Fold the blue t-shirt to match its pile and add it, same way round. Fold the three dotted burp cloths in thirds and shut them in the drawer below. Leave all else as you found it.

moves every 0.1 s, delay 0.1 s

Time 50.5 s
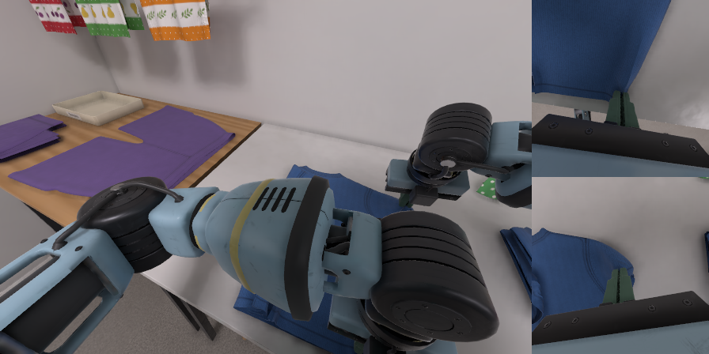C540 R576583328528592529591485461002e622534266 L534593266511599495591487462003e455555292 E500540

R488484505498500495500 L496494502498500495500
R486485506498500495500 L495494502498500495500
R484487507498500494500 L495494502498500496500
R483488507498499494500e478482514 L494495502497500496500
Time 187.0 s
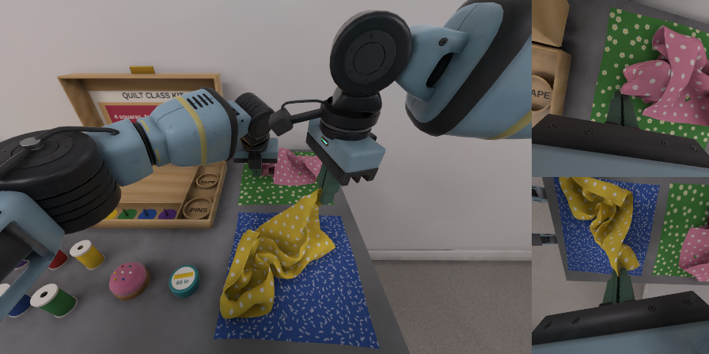C540 R524564310500600500476500597002e596521283 L495592367500595531600501497002e440538295 E500540

L510469501502504501500
L511466501502504502500
L511466502502504502500
L511466502503504502500
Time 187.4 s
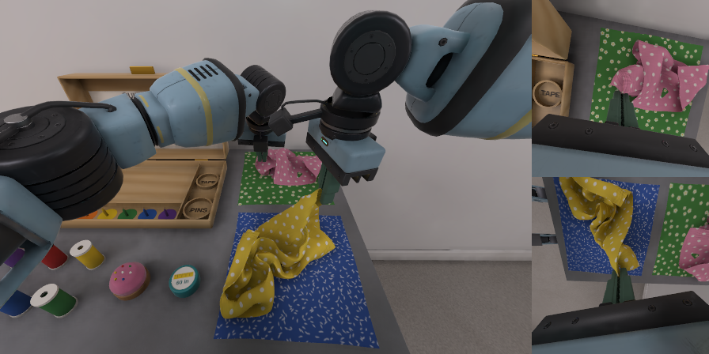C540 R524564310500600500476500597002e596521283 L499578367500594534600503491002e445531294 E500540

L510468502503504501500
L509472501502504501500
L507480501
L504488501501501501500
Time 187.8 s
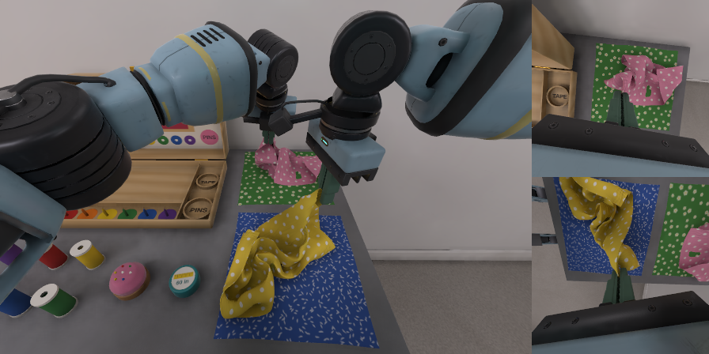C540 R524564310500600500476500597002e596521283 L503566368500593537599505486002e450526292 E500540

L501494501
hold
hold
hold
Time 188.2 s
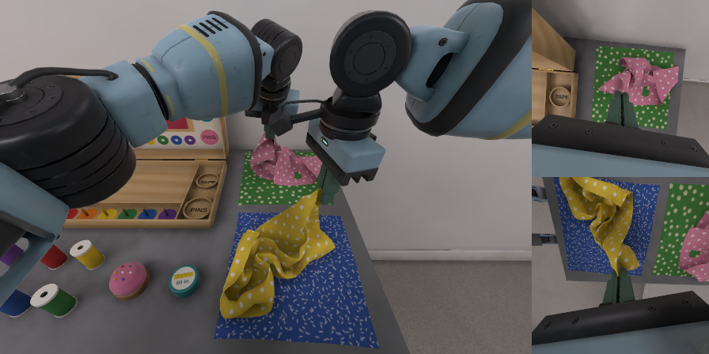C540 R524564310500600500476500597002e596521283 L504564368500593538599506486002e451525292 E500540

hold
hold
hold
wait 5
R501497500 L500497500
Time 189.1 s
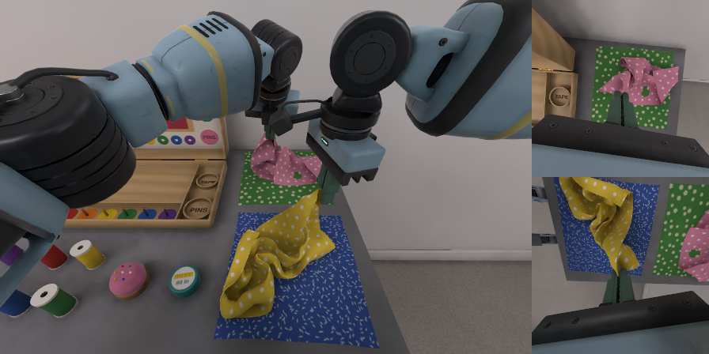C540 R524564310500600500476500597002e596521283 L504564368500593538599506486002e451525292 E500540

R502494501501501500500 L500493500501501500500
R504488501503502501500 L501487501503501500500
R505483501505502501500 L500481501505501500500
R507477501506502502500e508487491 L500474501506501500500e494484497
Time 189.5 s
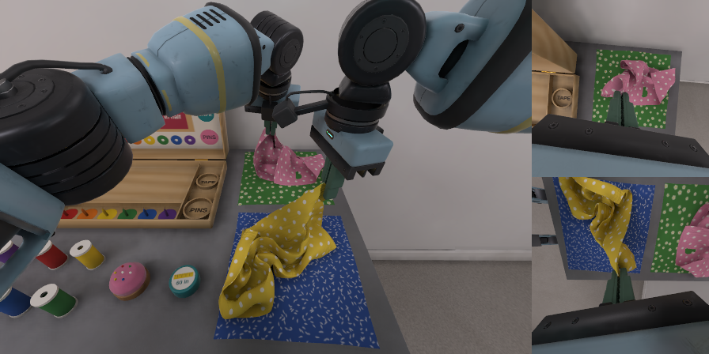C540 R526560311499600504477496597002e598519281 L504559368501591541599506485002e450522291 E500540

R508472502506503502500e510485489 L499470501507501501500e494481495
R510469502507504502500 L499468501508501501500
R510470503508504502500 L499468502508501500500
R510470503508503503500 L498467502508501500500
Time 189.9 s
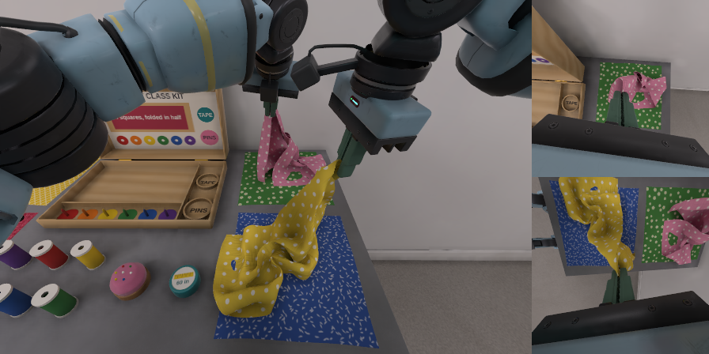C540 R530547312496599515483485597002e602513277 L503546369501586552598508485002e447515290 E500540

R511469503508503503500 L498467501509501501500
R511469502508503502500 L499468500508501500500
R511469503508503502500e508487487 L498468501508501500500
R511470504508502503500e509488487 L495468500508500500500e494483493
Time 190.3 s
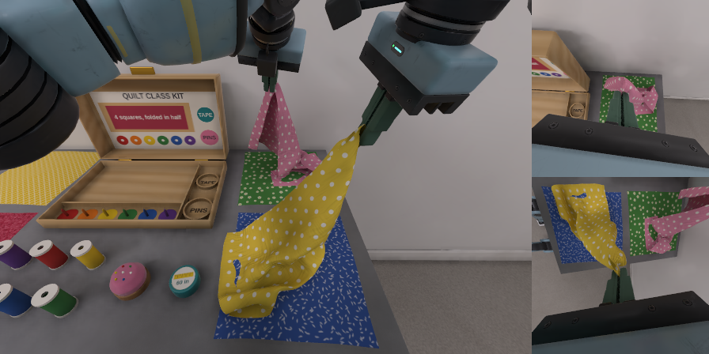C540 R534535313494596526487474596002e605510273 L503533369501579561598510485002e445511288 E500540

R512470505509501503500 L494469499508500500500e492483493
R512469506510501503500 L493468499508500500500e491485493
R512470508510501503500 L492470498508500500500
R511469508510501503500 L490469497508500500500
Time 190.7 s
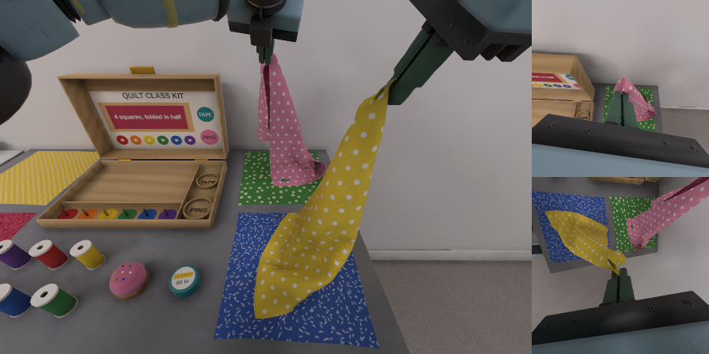C540 R540520316490591541491458590002e609505266 L499517369501570571598512486002e440502284 E500540

R510469508509501503500 L490470496507500500500
R510469508509501502500 L489470495507500500500e488496498
R509470508510502502500 L489471495507500501500e488502501
R508470508509502503500e500499499 L488472495507500501500e488500500
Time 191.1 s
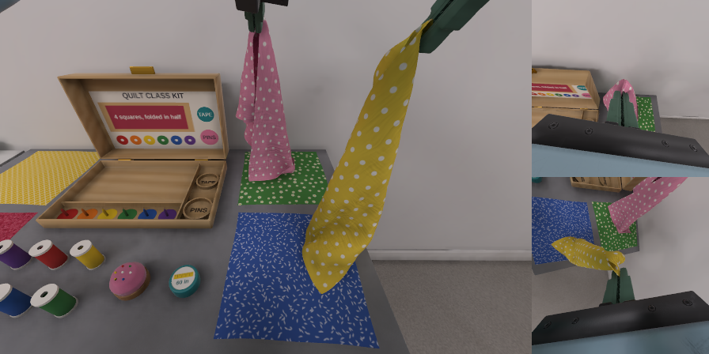C540 R544507319488585552493447585002e610503264 L495505367502563578598513487002e436500283 E500540

R507469508509501503500 L489472493506500500500e490499499
R507470509509501502500 L488472491506500500500e488498498
R506469508509501502500 L487472490506500500500e488499498
R505470508509501502500 L485472488506500500500e487497497
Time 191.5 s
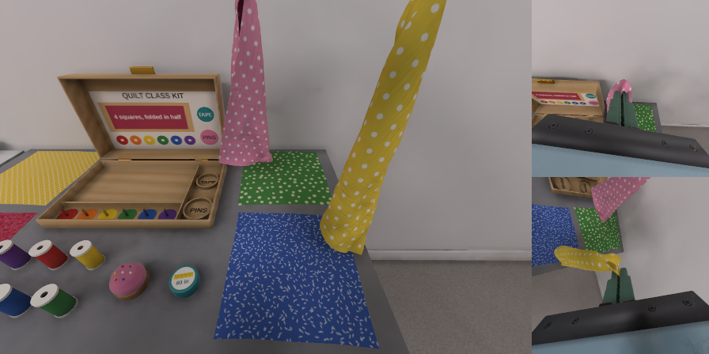C540 R547492323485576564498435576002e610500262 L489491363502554584598514489002e430499282 E500540

R504472508509501502500e494499504 L486475488505500500500e488498497
R503476507507501502500e494500506 L488478490504500500500e491499498
R503481506505501502500 L490484492503500500500e493499499
R502487504504500501500 L493489494503500500500
